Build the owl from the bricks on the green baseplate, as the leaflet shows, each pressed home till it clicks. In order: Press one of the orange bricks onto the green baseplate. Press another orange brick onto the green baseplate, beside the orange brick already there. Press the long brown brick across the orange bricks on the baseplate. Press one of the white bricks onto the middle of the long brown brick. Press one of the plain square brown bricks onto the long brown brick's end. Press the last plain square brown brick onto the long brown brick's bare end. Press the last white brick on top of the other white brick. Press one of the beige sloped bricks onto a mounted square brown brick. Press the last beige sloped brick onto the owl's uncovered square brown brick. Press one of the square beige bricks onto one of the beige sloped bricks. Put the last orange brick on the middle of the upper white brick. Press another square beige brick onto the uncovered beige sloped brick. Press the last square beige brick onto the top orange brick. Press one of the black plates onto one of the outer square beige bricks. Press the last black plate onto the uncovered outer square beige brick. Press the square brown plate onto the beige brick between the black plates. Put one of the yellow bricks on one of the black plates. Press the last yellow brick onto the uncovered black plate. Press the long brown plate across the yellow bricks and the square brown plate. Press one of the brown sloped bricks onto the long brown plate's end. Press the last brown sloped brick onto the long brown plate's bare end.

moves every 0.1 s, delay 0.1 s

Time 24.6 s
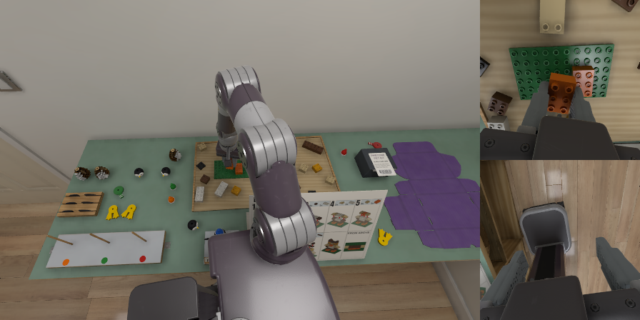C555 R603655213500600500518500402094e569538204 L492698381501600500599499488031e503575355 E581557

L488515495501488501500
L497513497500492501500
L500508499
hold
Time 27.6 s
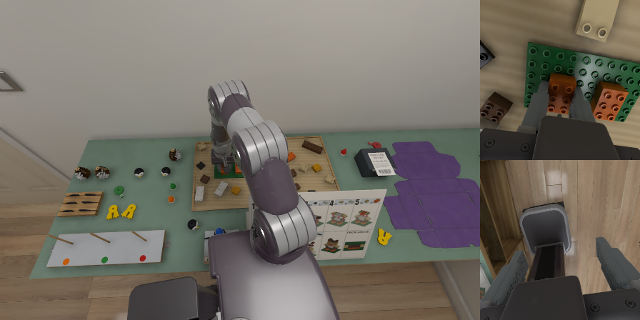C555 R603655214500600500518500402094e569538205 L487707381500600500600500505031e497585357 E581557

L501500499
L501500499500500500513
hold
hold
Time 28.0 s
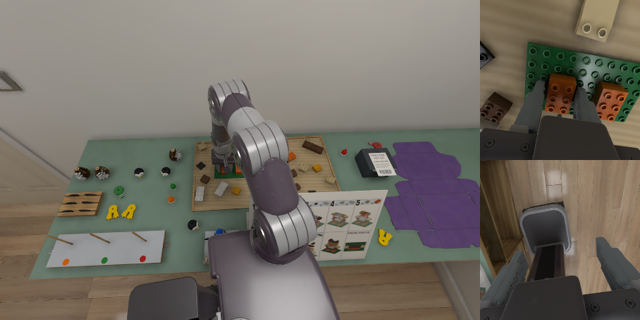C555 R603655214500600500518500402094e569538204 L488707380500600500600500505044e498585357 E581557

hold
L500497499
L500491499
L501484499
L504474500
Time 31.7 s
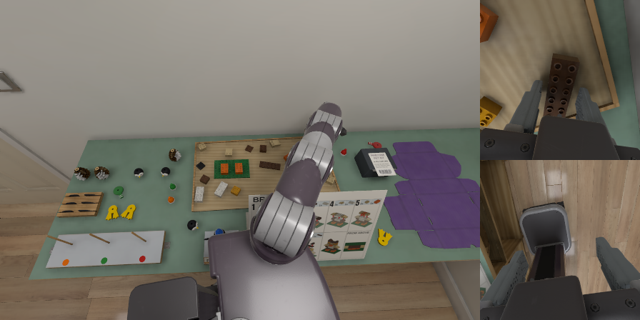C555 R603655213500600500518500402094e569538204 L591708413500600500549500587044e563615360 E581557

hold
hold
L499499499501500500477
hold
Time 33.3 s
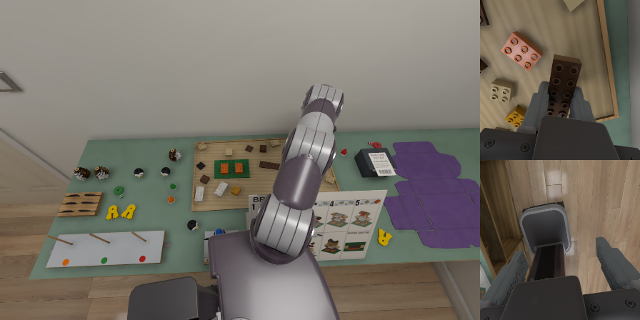C555 R603655213500600500518500402094e569538204 L573697407501600501540499592031e555592362 E581557

L447492483500491501500
L446493483500490501500
L446494483499490501500
L446496483499490501500
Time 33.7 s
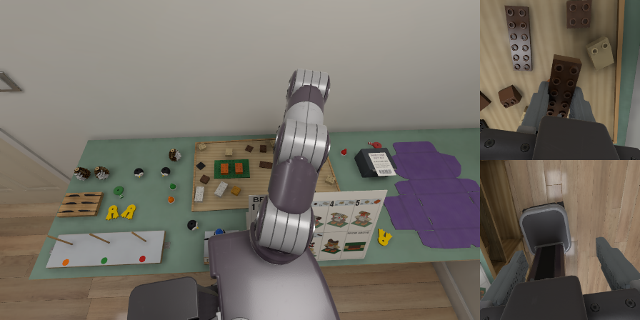C555 R603655213500600500518500402094e569538204 L551694400500600501527499596031e543581361 E581557

L446498483500490501500
L446498483500490500500
L446499483500490500500
L446500484500491501500
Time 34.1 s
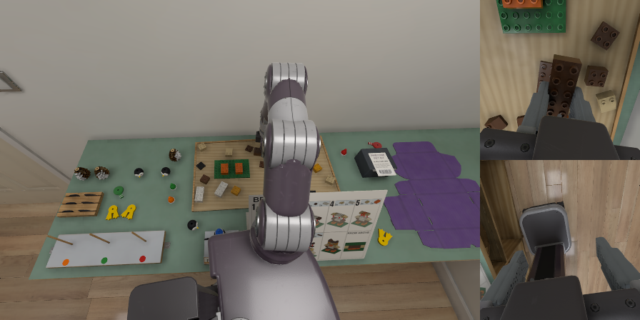C555 R603655213500600500518500402094e569538204 L526693392501600501511499599031e525574359 E581557

L446503483499491501500
L447505483499492501500
L450507484500493501500
L456509486500494501500
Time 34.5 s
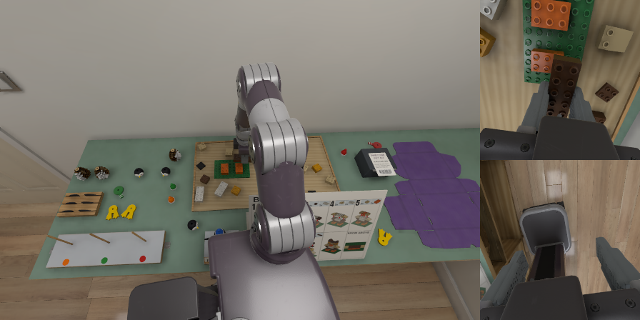C555 R603655213500600500518500402094e569538204 L507695386501600500500500600031e514574357 E581557

L469511490500496501500
L483510495500498501500
L493506498
hold
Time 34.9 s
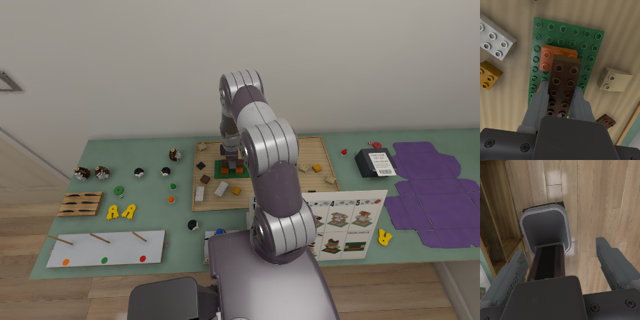C555 R603655213500600500518500402094e569538204 L496700383500600500495500600031e504578356 E581557

hold
hold
L501502499
L502505499
L499505500
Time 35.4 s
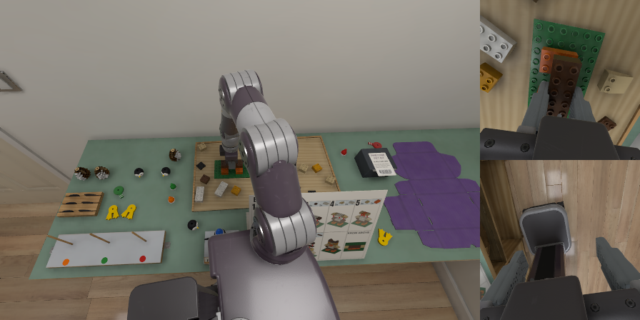C555 R603655213500600500518500402094e569538204 L496700383500600500495500600031e505579356 E581557

L497502500
L499501498
L502500497
L502499499
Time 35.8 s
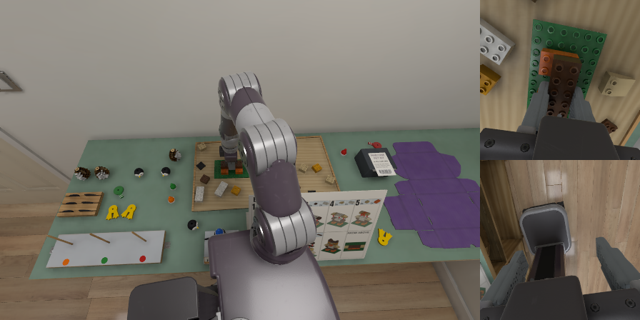C555 R603655214500600500518500402094e569538204 L495701383500600501495499600031e504580356 E581557

L500500502
L499503501
L500506499
L500510499
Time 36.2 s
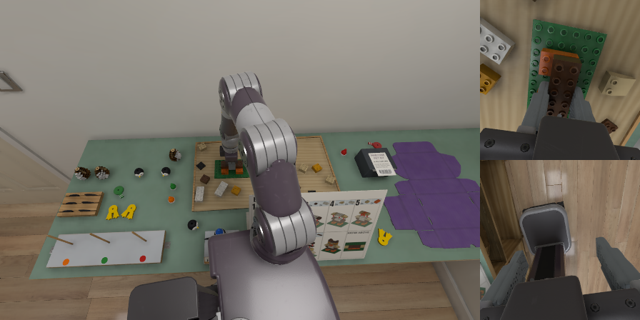C555 R603655214500600500518500402094e569538204 L496701383500600500495500600031e504580357 E581557

Re499500500 L500512499e498509506
L500510499
L500510499
hold
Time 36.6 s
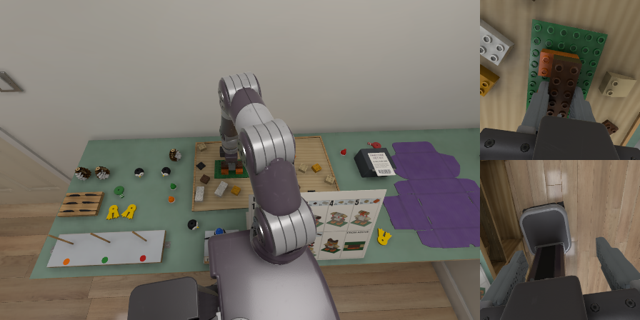C555 R603655214500600500518500402094e569539205 L495703384500600501495499600031e503581359 E581557

hold
L500505499
L501501499500500500500
L501500499
L501500499500500500513
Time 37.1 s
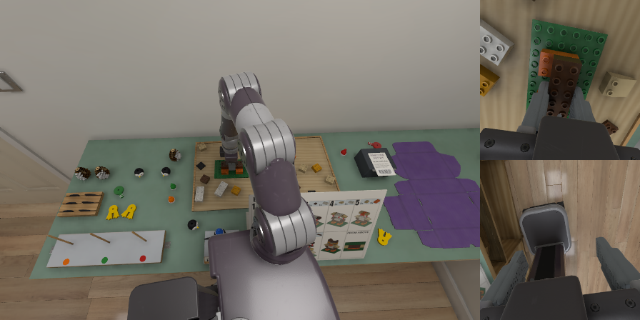C555 R603655214500600500518500402094e569538204 L496702383500600501495499600031e504580358 E581557

hold
hold
hold
L500497499
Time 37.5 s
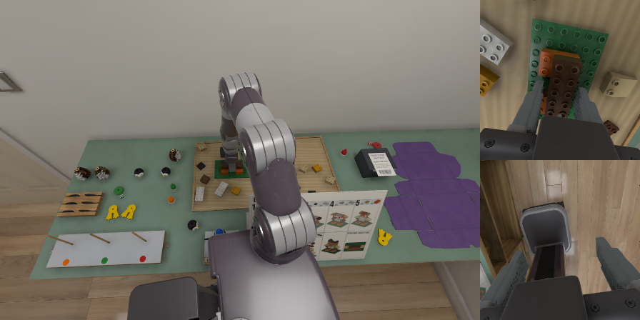C555 R603655213500600500518500402094e569538204 L496703383500600500495500600044e504581357 E581557

L499491499500499500500
L498484498500495500500
L493476493500483500500
L486473486500471499504
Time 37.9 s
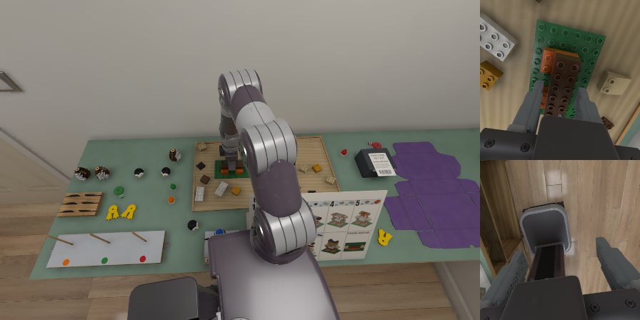C555 R603655213500600500518500402094e569538204 L495698382500600501489499599044e504578356 E581557

L478478479500462499500
L473487475499457500500
L473495475499455500500
L474499476500454500500
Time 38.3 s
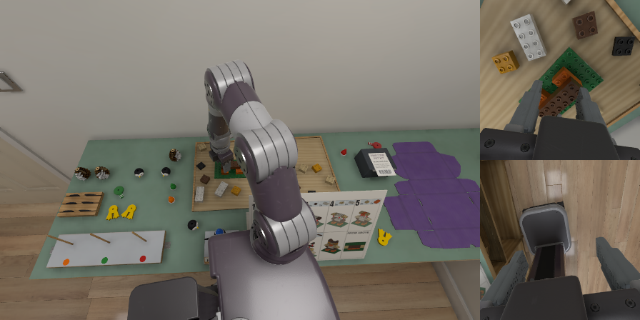C555 R603655214500600500518500402094e569538204 L486690374500600500437500577048e499569350 E581557

L474501476499455500500
L475503476497457501500
L477505476494462502500
L478507477492470502500
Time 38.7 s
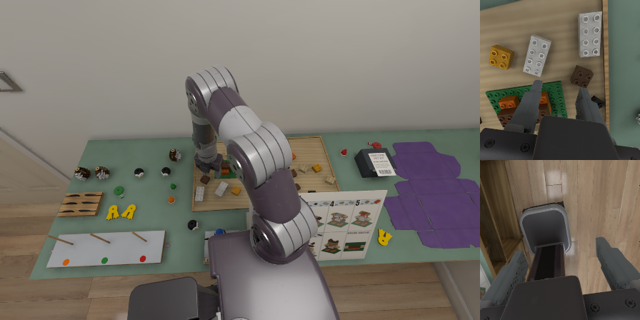C555 R603655214500600500518500402094e569538204 L475691364500600498403501523048e490569344 E581557

L474511474489483502500
L472515472488494501500
L479516478491500501500
L488514487494501501500
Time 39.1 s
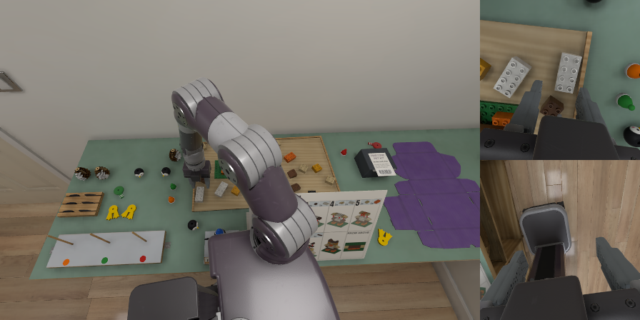C555 R604655214500600500518500402094e569538204 L464697353501598482400501500048e481577342 E581557

L495508494
hold
L501499499
hold
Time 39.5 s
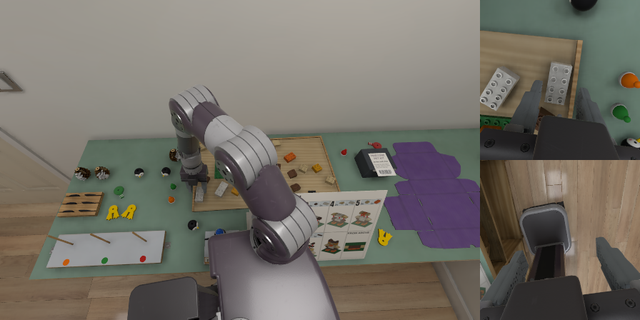C555 R603655213500600500518500402094e569538204 L462700351500598479400500501048e480579343 E581557

L501501499
L502508498
L503515497500501500500
L502516496
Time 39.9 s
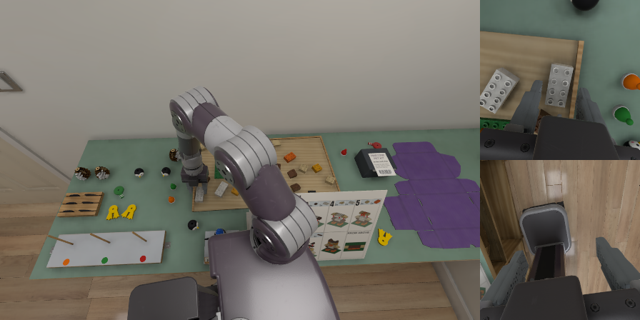C555 R603655214500600500518500402094e569538204 L463703351500598479400500502048e480582343 E581557

L501513496500500500496
L501508497
hold
L500500499
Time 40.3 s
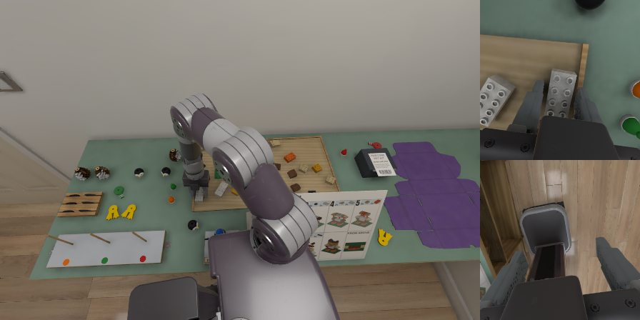C555 R604655214500600500518500402094e569538204 L463707350500598479400500501044e479586344 E581557

L500500499501500500477
hold
hold
hold
hold
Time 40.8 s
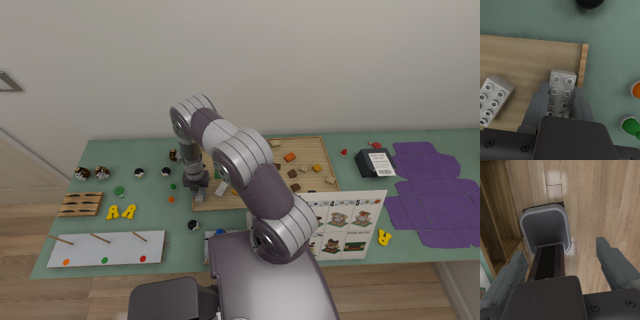C555 R603655214500600500518500402094e569538204 L463707350500598480400500501031e479586344 E581557

hold
L501492499500502500500
L501484500500505500500
L504474503500513500500
L509468508500521501500
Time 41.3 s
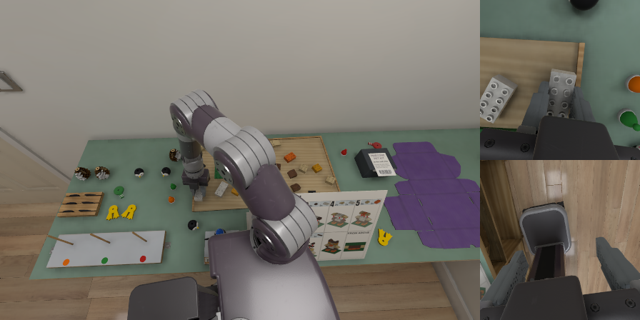C555 R604655213500600500518500402094e569538204 L463703350499598480400500507031e480583343 E581557

L519469517499531501500
L529474527499539500500
L533482532499542500500
L534489534500543500500
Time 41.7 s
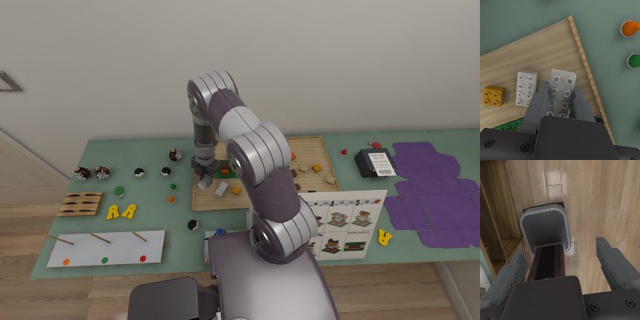C555 R603655214500600500518500402094e569538204 L473691361487598483420499560031e494570347 E581557

L536494534500544499500
L537497535500544499500
L536502535501540499500
L534507532501535500500
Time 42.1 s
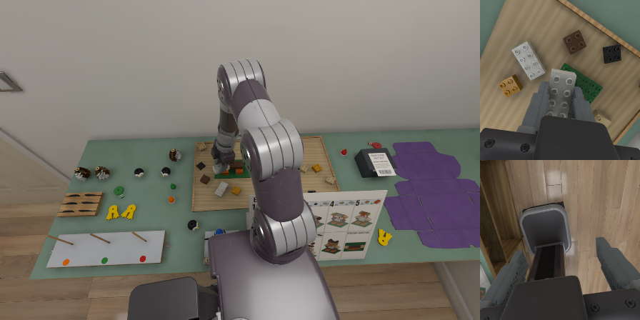C555 R603655214500600500518500402094e569538204 L488689376480598494471500596031e508569353 E581557

L524510523501524500500
L513510513500513499500
L505507505500506499500
hold
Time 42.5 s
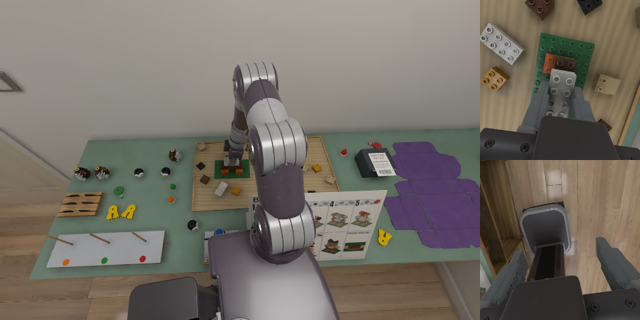C555 R603655213500600500518500402094e569538204 L495693383479598499495500600031e512573356 E581557

hold
hold
L501503500
L501507500
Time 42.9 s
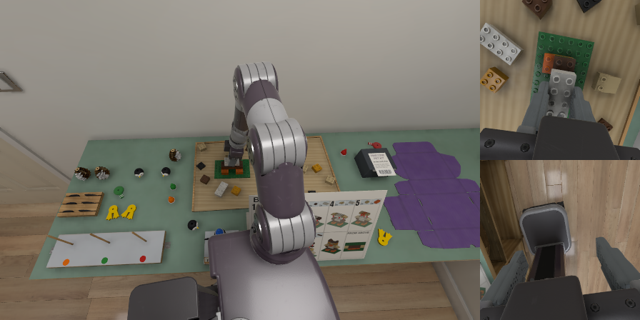C555 R603655213500600500518500402094e569538204 L495694383479598499495500600031e512574357 E581557

L499505500
L497501500
L499500498
L502500497
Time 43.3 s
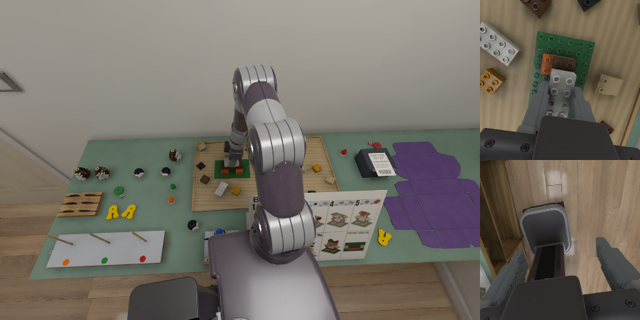C555 R603655214500600500518500402094e569538204 L494696383479598499495500600031e512575357 E581557

L501499499
L500500501
L499503501
L499506499
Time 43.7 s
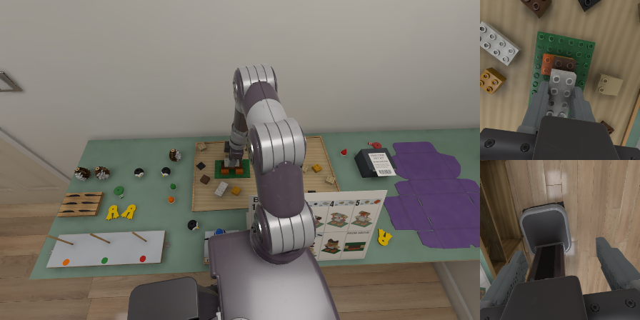C555 R603655214500600500518500402094e569538204 L495696383479598499495500600031e512575357 E581557

L499509499
L499512499
L499511499
hold
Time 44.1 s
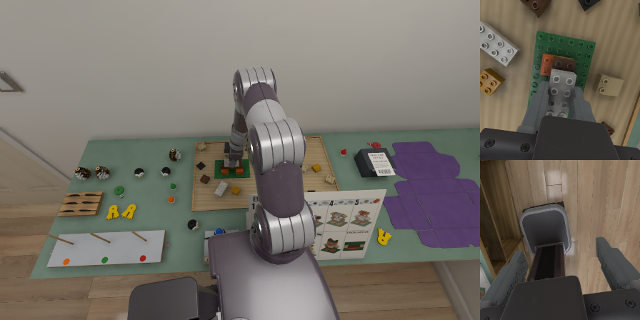C555 R603655214500600500518500402094e569539205 L494697384479598499495499600031e512577358 E581557

hold
L500505499500500500500
L500501499500500500513
L500500499
hold
